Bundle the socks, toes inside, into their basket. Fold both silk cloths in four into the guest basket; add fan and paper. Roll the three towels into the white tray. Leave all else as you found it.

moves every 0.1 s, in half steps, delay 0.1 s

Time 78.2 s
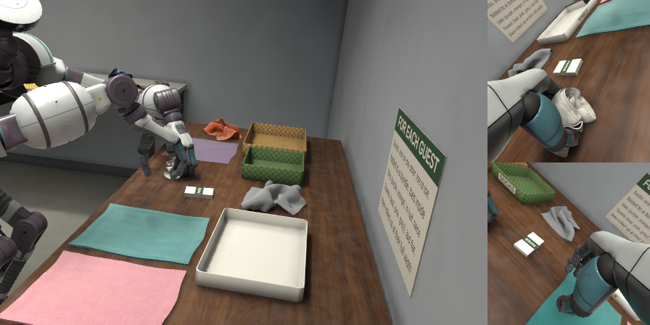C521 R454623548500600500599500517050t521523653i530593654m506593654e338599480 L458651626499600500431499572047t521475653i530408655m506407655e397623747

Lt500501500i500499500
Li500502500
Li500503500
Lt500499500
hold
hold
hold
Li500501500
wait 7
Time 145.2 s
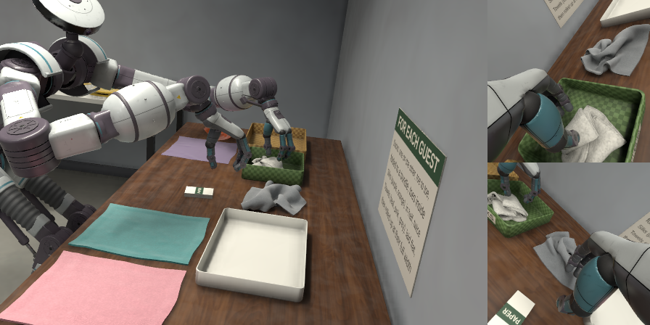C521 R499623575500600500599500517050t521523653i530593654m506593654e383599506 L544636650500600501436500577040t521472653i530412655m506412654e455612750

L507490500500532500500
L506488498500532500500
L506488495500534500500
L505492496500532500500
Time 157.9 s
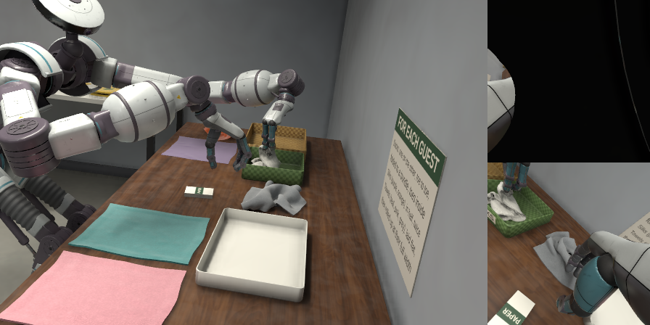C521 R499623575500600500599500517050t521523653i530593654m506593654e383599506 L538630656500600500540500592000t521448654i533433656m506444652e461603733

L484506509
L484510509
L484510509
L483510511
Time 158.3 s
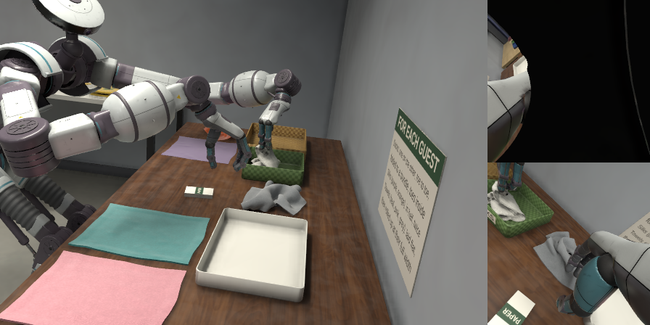C521 R499623575500600500599500517050t521523653i530593654m506593654e383599506 L535631658500600500540500592000t521448654i533433656m506444652e460606738

L483510511
L484512509
L488512507
L488512507
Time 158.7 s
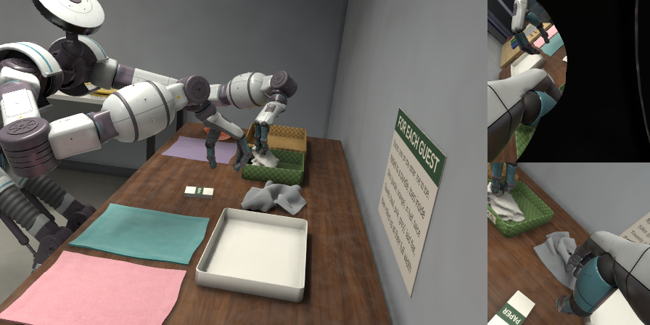C521 R499623575500600500599500517050t521523653i530593654m506593654e383599506 L531633660500600500540500592000t521448654i533433656m506444652e458609742

L488512507
L488514507
L488514507e495506516
L490514507
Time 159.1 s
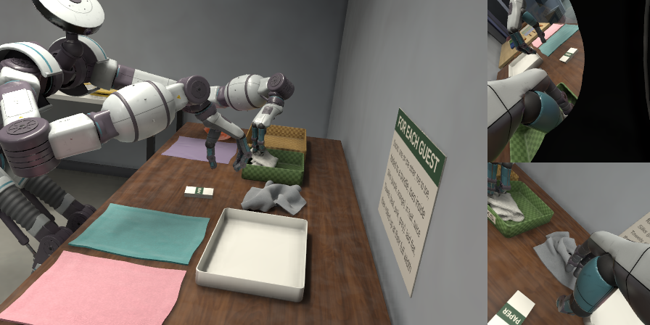C521 R499623575500600500599500517050t521523653i530593654m506593654e383599506 L529636661500600500540500592000t521448654i533433656m506444652e457611744

L492512506
L492514503
L495514504
L497510502
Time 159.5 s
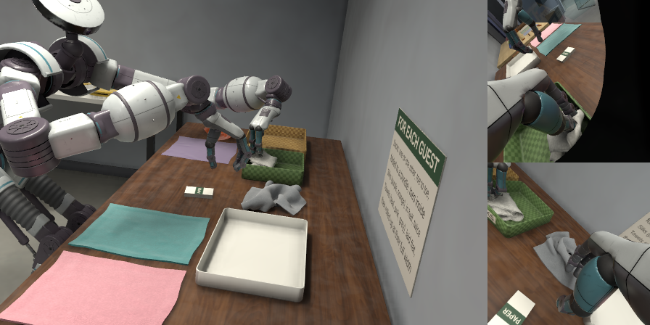C521 R499623575500600500599500517050t521523653i530593654m506593654e383599506 L527638662500600500540500592000t521448654i533433656m506444652e456613747

hold
hold
hold
L500504500
L500508500
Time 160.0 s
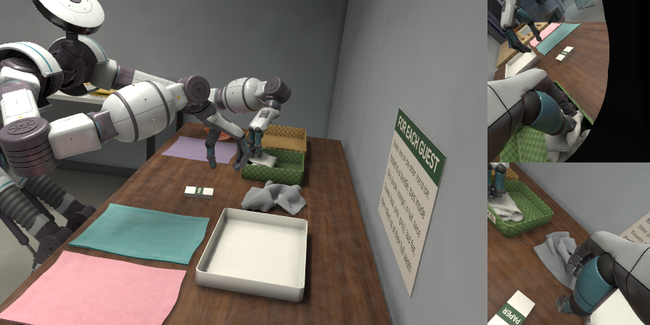C521 R499623575500600500599500517050t521523653i530593654m506593654e383599506 L527640662500600500540500592000t521448654i533433656m506444652e456614747

L500510500
L500508500
hold
hold
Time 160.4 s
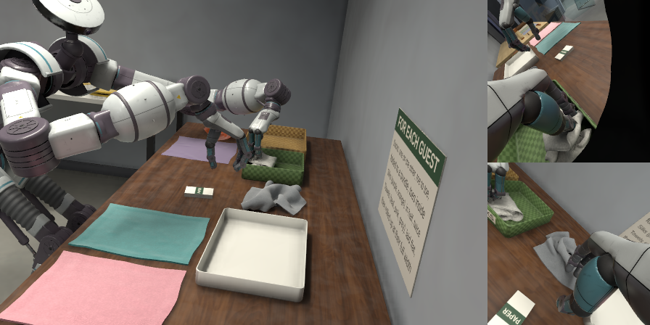C521 R499623575500600500599500517050t521523653i530593654m506593654e383599506 L527641662500600500540500592000t521448654i533433656m506444652e455615747

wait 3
Lt504466485
L500498500t503478490i496515493m500498499
Lt501501497i497496499m499485502
Lt501516500i498487499m499480502
Lt502517500i499483500m499477503
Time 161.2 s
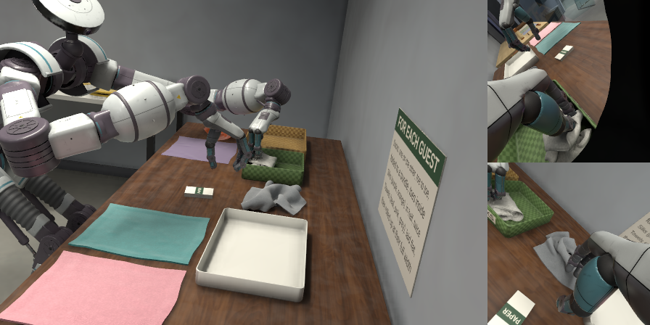C521 R499623575500600500599500517050t521523653i530593654m506593654e383599506 L527641662500600500540500592000t520448653i531431656m506441652e455614747

Lt501521500i499485498m500484501
Lt500510500i499494499
Lt500504500i500500499m501497500
hold
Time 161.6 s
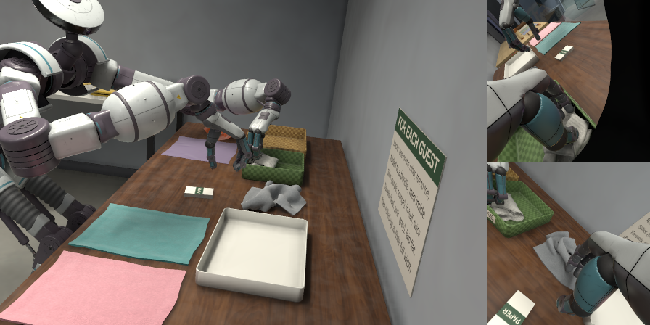C521 R499623575500600500599500517050t521523653i530593654m506593654e383599506 L527641662500600500540500592031t522468653i529415654m505417654e455614747

hold
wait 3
L500490500
L500480500
L500474500
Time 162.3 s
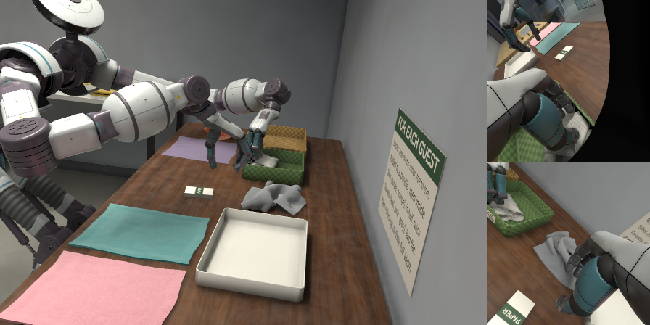C521 R499623575500600500599500517050t521523653i530593654m506593654e383599506 L527639662500600500540500592031t522468653i530417654m506417654e456614747

L500476500
L500476500
L498476501500498500500
L498476507500486500500
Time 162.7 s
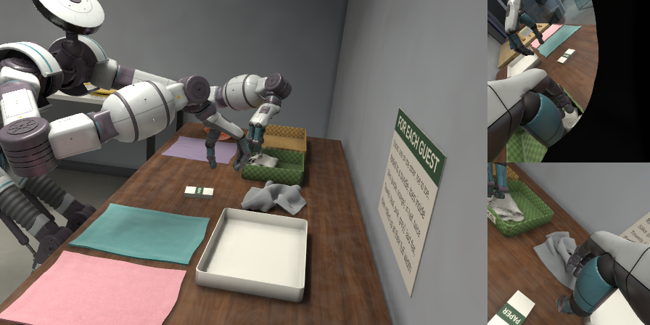C521 R499623575500600500599500517050t521523653i530593654m506593654e383599506 L527634662500600500539500592031t522468653i530417654m506417654e456612747

L497476512500472500500
L496476518498464501500e485500549
L496476518498464501500
L496476518500464500500
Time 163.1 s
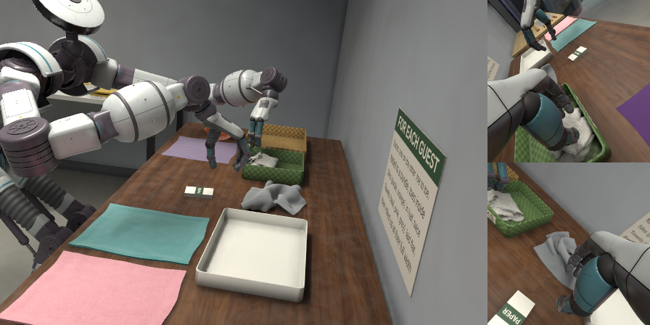C521 R499623575500600500599500517050t521523653i530593654m506593654e383599506 L526629665500600500518500598031t522468653i530417654m506417654e454611755

L495476516500464500500
L495478516500464500500
L496478518497464500500
L495482516497464500500
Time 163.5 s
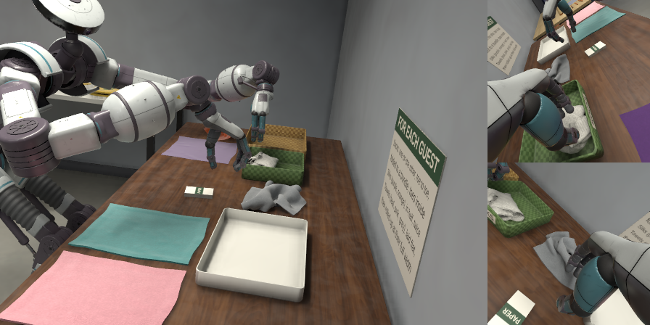C521 R499623575500600500599500517050t521523653i530593654m506593654e383599506 L525625668500600500492500600031t522468653i530417654m506417654e451612763

L493486518500462500500
L491490517500464500500
L492490519500464500500
L492490519500464500500e482492539
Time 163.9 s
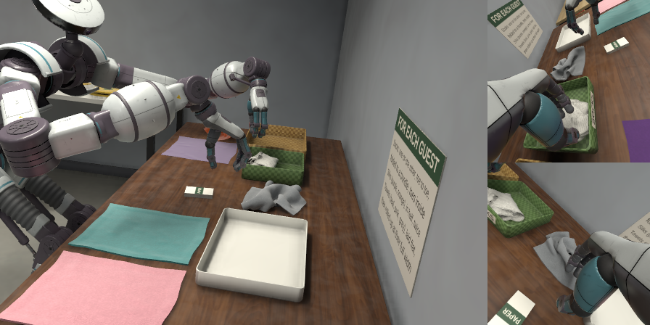C521 R499623575500600500599500517050t521523653i530593654m506593654e383599506 L524622672500600500467500594031t522468653i530417654m506417654e447612771

L493488518500464500500
L492490519500464500500
L492490516500464500500
L492492516500464500500
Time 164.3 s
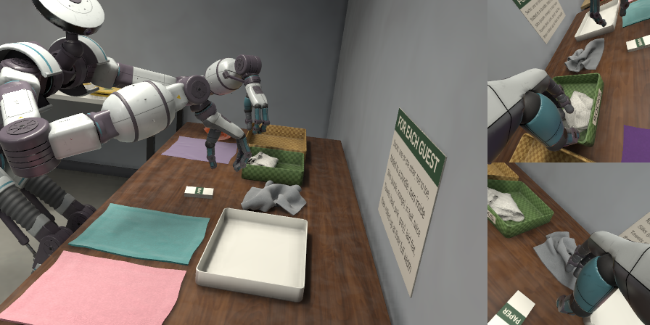C521 R499623575500600500599500517050t521523653i530593654m506593654e383599506 L522620676500600500443500582031t522468653i530417654m506417654e444610778

L492490516500464500500
L492490519500462500500
L493490518500466500500
L494494509500478500500
